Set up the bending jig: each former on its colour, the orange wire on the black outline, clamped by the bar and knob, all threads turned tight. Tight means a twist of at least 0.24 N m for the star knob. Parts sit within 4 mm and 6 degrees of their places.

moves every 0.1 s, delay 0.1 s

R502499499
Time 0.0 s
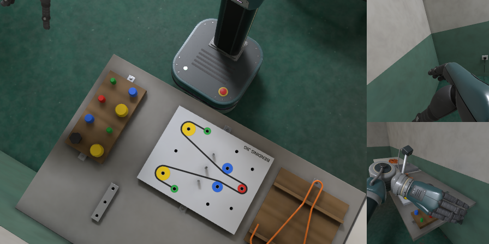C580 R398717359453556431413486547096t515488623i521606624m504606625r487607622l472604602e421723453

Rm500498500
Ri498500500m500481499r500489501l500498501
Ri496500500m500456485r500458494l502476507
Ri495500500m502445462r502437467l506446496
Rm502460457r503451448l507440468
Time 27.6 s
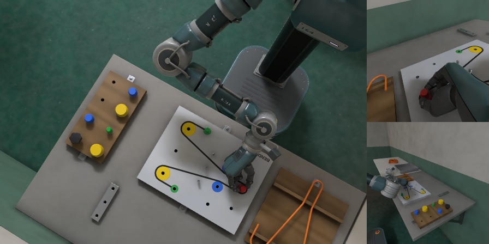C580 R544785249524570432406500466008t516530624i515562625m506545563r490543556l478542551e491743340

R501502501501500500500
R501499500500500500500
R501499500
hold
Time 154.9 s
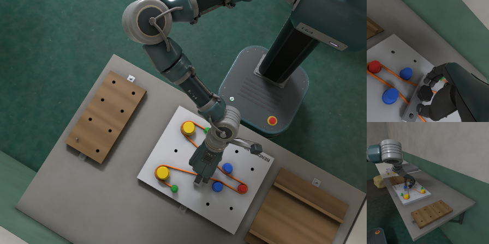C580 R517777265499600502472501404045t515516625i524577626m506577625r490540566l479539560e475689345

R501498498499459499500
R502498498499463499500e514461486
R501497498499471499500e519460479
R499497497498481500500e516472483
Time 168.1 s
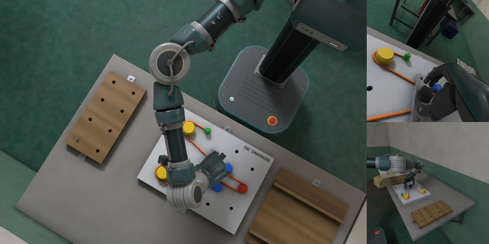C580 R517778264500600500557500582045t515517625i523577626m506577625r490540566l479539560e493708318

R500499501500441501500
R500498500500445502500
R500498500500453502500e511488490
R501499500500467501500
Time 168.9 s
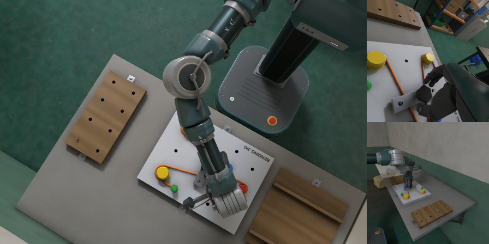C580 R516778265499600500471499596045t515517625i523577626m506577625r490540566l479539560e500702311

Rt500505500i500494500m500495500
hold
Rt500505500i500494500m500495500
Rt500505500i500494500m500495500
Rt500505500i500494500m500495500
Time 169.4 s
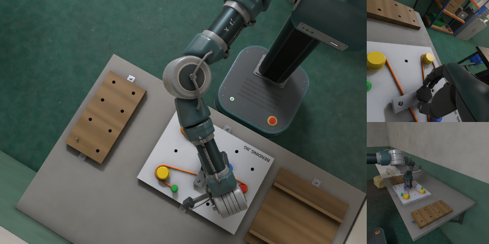C580 R517777264499600500471499596033t515522625i523569626m506571625r490540566l479539560e500702311

Rt499500500m500495500
Ri500499499m500495500
Rt500508498i500494498m500498499
Rt502520495i499490497m500494497r500500498l500501498
Rt502524493i499488497m500492496r500500497l501500497
R501499501500508500500t502522494i498488497r500500497l501500497
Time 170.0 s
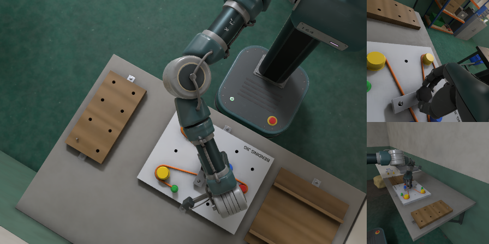C580 R517778264499600500472499596028t515524624i524567625m506567625r490540565l479539559e500702311

R501499501500522500500r500500497l501501497
R501500501500538500500r500500497l501500497
R501500501500549500500r500500497l500500498e492511507
R501500501499556500500t503521494r500500497l500500498
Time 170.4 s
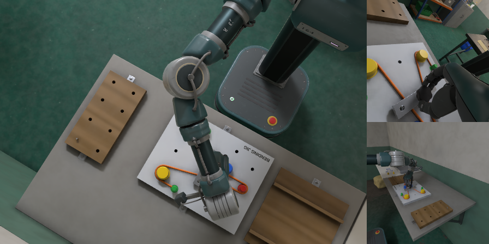C580 R517778264499600501507499600027t514524624i524567626m507567625r490540561l479540555e498706313

R500499501499558500500t504525493i498487497m499491497l500500498e478506520
R500500501499559500500t505527492i498485496m499489496r500501498l500501498
R500500500500558500500t505530490i498484495m499487495
R500500500499558500500t506529490i497484495r499501498l500501499e469502539
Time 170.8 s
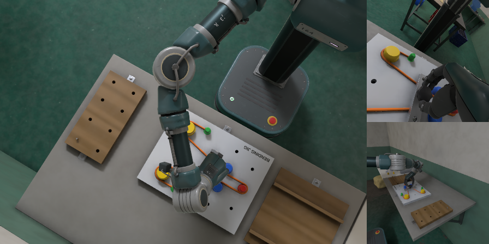C580 R517778264499600501576500564027t514525624i525566626m506567625r491540558l479540552e488708324

R500499500499558500500r499501499l500501499
R499499500499559500500e470494549
R499499500498559500500r500502499l500501499
R499498500498556501500e480486541
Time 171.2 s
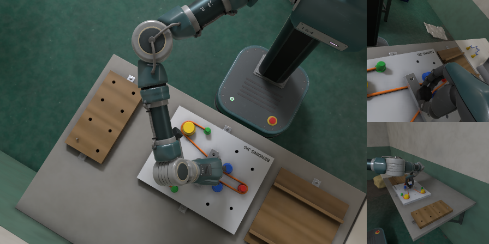C580 R517778264500600502599501489027t515525624i524567626m506567625r490541557l478541551e476706342

R499498501498550501500
R500498500498545501500
R501497500498537500500i498481494
R501497500498529500500e502460498
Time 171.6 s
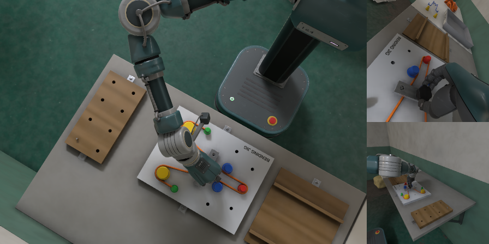C580 R517778264499600501570502429026t516525624i524568626m506567625r490543556l478542551e472698351

R502496500499524500500e505462492
R503496501500523500500e504477495
R504497502501524500500e498502505
R504498502501529500500e494524511
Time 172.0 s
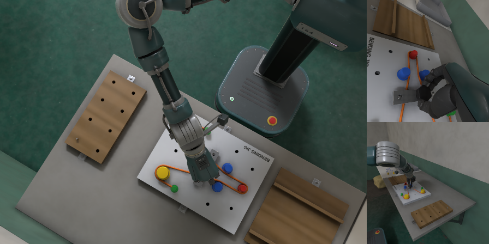C580 R516778264499600501541501409026t516525624i525567626m506566625r490543556l478542551e473690350

R503498502501534500500e494535511
R503498502500538500500
R503498502500544501500
R503499502500552501500e509517476
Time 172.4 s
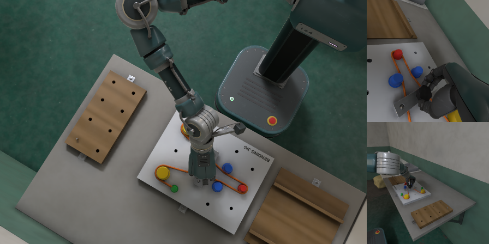C580 R516778264499600501486501401026t515525624i525567626m506567625r490543556l478542551e472702352

R503499501500557500500
R503499501500559500500
R503499501501559500500e524517456
R503499501501559501500
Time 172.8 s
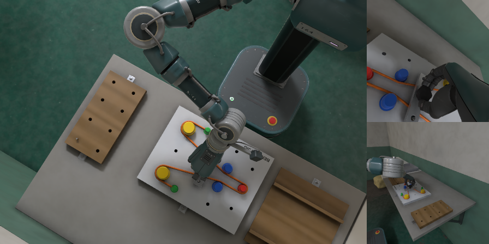C580 R516778264500600499426499433026t515525624i525567626m506567625r490543556l478542551e479708337

R503500501502559501500e529515459
R503500501501559500500e529502461
R503500501501559500500e529485462
R502500501501558500500e529476464
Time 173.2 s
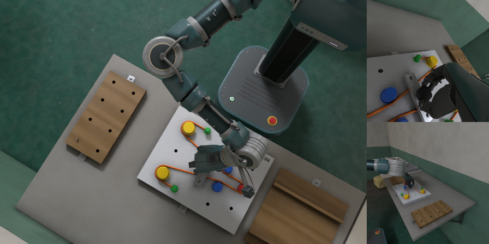C580 R516778264499600499400499507026t515525624i525567626m506567625r490543556l478542551e490709321

R502499500501552500500e525476472
R502499500501543499500e519481481
R502499500500527499500
Re506495494
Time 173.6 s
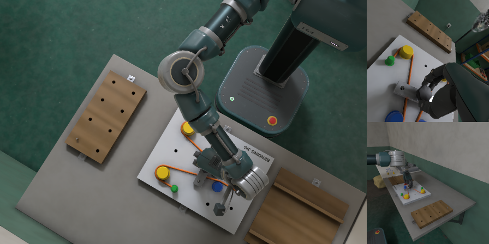C580 R516778264499600500426499567026t515525624i525567626m506567625r490543556l478542551e498702313

hold
hold
hold
R501500500500500500500
hold
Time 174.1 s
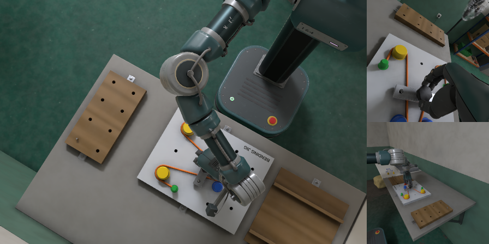C580 R516778264498600500429499570026t515525624i525567626m506567625r490543556l478542551e498701313

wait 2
Rt504519495i497488496m500492497
R502499500t501505499i499497499m500498499
R502499500501500499500t500499500i500501500m500501500e502495498
Rt500499500i501501500m500501500
R502499501t501498500i500501500m500501500
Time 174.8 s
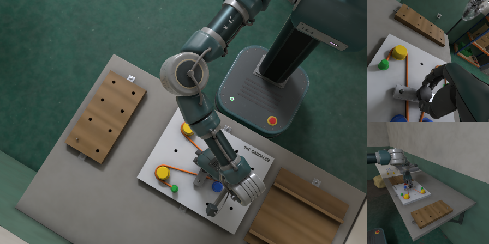C580 R516778264498600500429499571030t514523624i525569626m505569625r490543556l478542551e499699312

Rt501498500i500502500m500502500
Rt501494500i500507500m500506500r500499502l500499501
Rt500493500i499508500m501510500r500500504l501497503
Rt500495500m501506500r500499503l500499504
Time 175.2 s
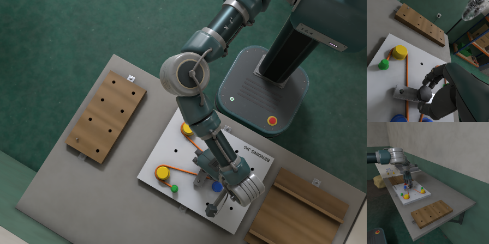C580 R516778264499600500429499570044t515517624i525576626m506577625r490542559l478540553e499699312

Rt500498500m501502500r500498506l500499503
Ri499500499m500499500r500498505l500501504
Rr500499505l501499504
R502499500500496500500r500500502l501499504
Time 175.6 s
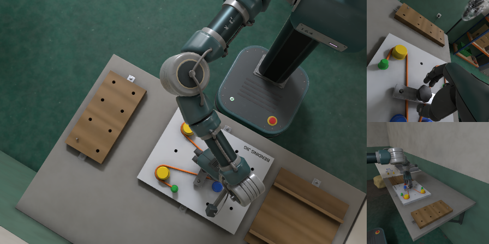C580 R516778264499600500429499570046t515516624i524577625m506577625r490540564l478540557e499699312

R502499500500483500500t500501500r500500502
R502499500500467500500e496483504
R501499501500454500500
R501499501500446500500
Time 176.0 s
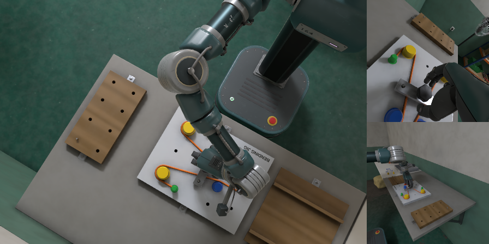C580 R516778264499600500407499538045t515517624i523577625m506577625r490540566l479539559e497694314

R501500501500442500500
R501499500500442500500
R502498500500442500500e476484530
R502499501500442500500e472492537
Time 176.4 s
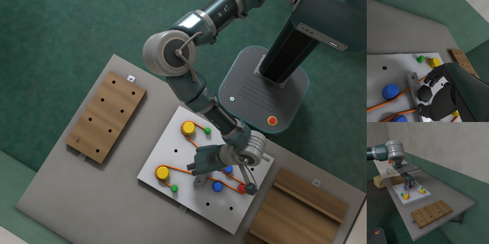C580 R516778264499600501409500459045t515517624i523577625m506577625r490540566l479539559e488688324

R501499501500442500500e467504547
R500500501500443500500e468511550
R500499501499443500500e475508546
R501498500499444499500
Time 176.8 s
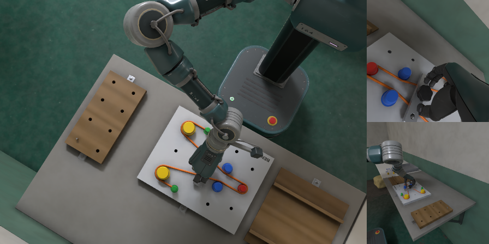C580 R517778265499600502466501406045t515517624i523577625m506577625r490540566l479539559e476689342

R500499500499450499500
R501499499499456499500e507467498
R501499498499464499500e519458480
R500496497498476500500e519465480
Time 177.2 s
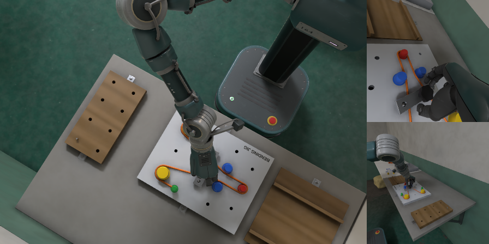C580 R517778265499600502529502404045t515517624i523577625m506577625r490540566l479539559e478678343

R498497497498485501500e509486491
R499499499499489501500e498505501
R500501500500489500500e489521510
R502501501500489500500
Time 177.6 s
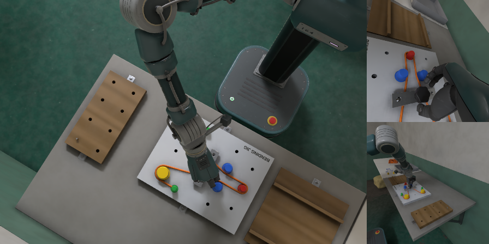C580 R516778264499600500546501411045t515517624i523577625m506577625r490540566l479539559e479677342

R501501502500489500500
R501500501500488501500e487535515
R501500501501488501500
R501500501500489500500e493528510
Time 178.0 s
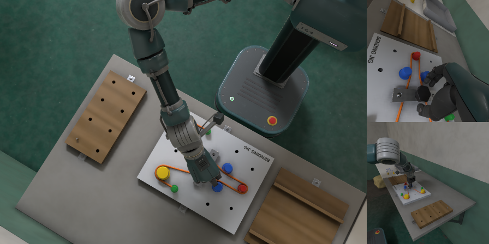C580 R516778264499600501562501422045t515517624i523577625m506577625r490540566l479539559e474689348

R501500501500483500500e495534507
R501501501501470501500
R500501501501459501500e504544491
R502501500501450500500
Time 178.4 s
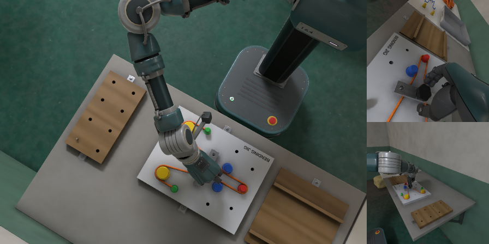C580 R516778264498600501586502449045t515517624i523577625m506577625r490540566l479539559e473703348

R502502501501445500500e518523464
R503499500500442500500
R503499501500442500500e528506452
R503499501501441500500
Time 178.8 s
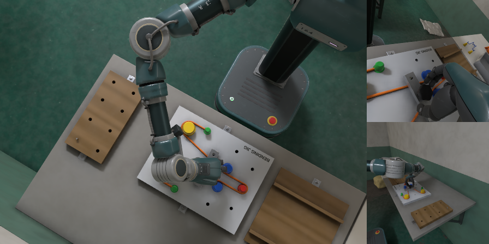C580 R517778264500600500597500524045t515517624i523577625m506577625r490540566l479539559e482710333

R502499501501441501500e535494453
R502499500501441502500
R501498500500441502500e532490464
R501499501500441501500
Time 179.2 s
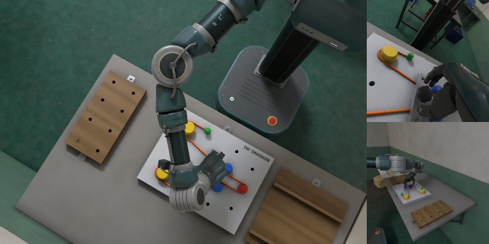C580 R517778264500600500550499587045t515517624i523577625m506577625r490540566l479539559e494708317

R500498500500442501500e521489480
R501499500500449501500
R501499499500458502500
R501499500500474501500
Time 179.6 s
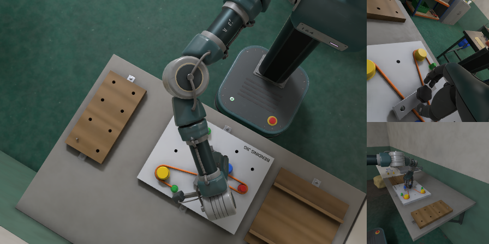C580 R517778264500600501482499598045t515517624i523577625m506577625r490540566l479539559e500704312

R501499500500489501500
hold
hold
hold
Rt500505500i500496500m500495500
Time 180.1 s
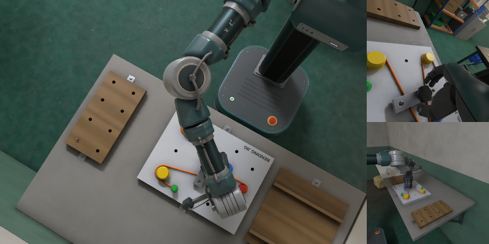C580 R516778264499600501472499596045t515517624i523577625m506577625r490540566l479539559e500704311

hold
Rt500505500i500496500m500495500
Rt500504500i500496500m500495500
Rt500504500i500496500m500495500
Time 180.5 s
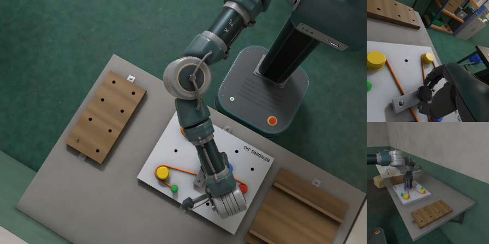C580 R516778264499600501472499596034t515522625i523572625m506571625r490540566l479539559e500704311

Rt500504500i500496500m500495500
Rt500499500i500496500m501500500
Rt500502499i500501500m500499499
Rt501512497i500497499m500495498r500500499l500500499
Rt502522494i499492498m499490497r500500497l500500497
Rt502526493i499489498m499488496l501500497
Rm500488496r500500497
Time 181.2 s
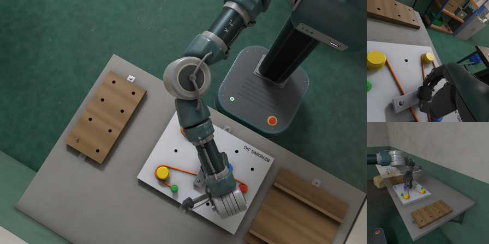C580 R517778264499600501472499596028t515525624i524569625m506568625r490540564l479539558e500704311

R501499501500506500500i499489497r500500497l501501497
R501499501500520500500m500488496r500500497e500502501
R501500502500536500500t503524492i498489497r500500497l500500498
R501500502499548500500t504526491i498489497m499487495r500500497l500500498
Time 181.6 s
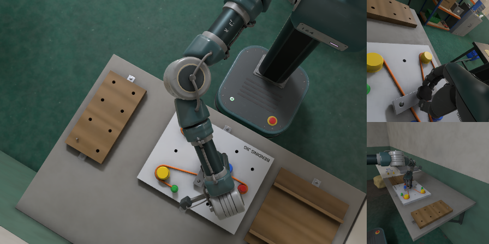C580 R517778264499600501489499599027t514526624i524568625m506568625r490540561l479540554e499705312

R501500502499555500500t504528490i498488496m499486494l500500498e484512514
R500500501500558500500r500501498l500501498
R500500501500559500500m500487495e474506528
R500500501500559500500i498488497r500501498l500501499
